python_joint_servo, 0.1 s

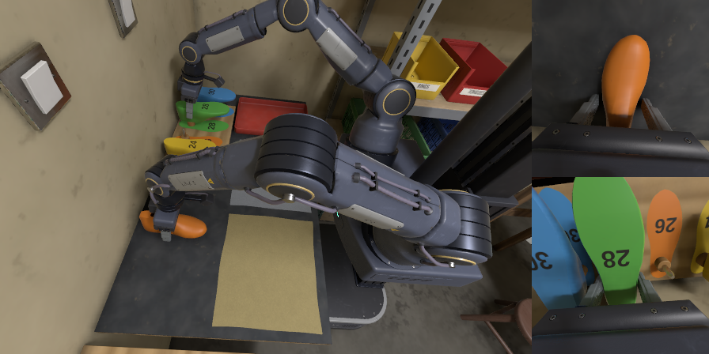R joints 3 58 -15 57 -7 53 -7, 660 -313 842, 16 -1 -99, 2 100 -1, 52. L joints -9 66 -1 67 -30 43 28, 634 105 775, 17 0 -99, -2 100 0, 72. Torso joints 492. Base. Camera 423 419 1414, -6 -62 -78, -99 -4 10
right.servo_j([0.047, 1.007, -0.265, 0.999, -0.121, 0.923, -0.117])
right.gripper.move(0.052)
left.servo_j([-0.149, 1.156, -0.021, 1.164, -0.517, 0.758, 0.496])
left.gripper.move(0.072)
torso.move(0.492)
base.move(0.000, 0.000, 0.000)

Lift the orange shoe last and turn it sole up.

right.servo_j([0.046, 1.007, -0.266, 0.996, -0.121, 0.928, -0.117])
right.gripper.move(0.043)
left.servo_j([-0.150, 1.156, -0.021, 1.163, -0.517, 0.759, 0.496])
left.gripper.move(0.032)
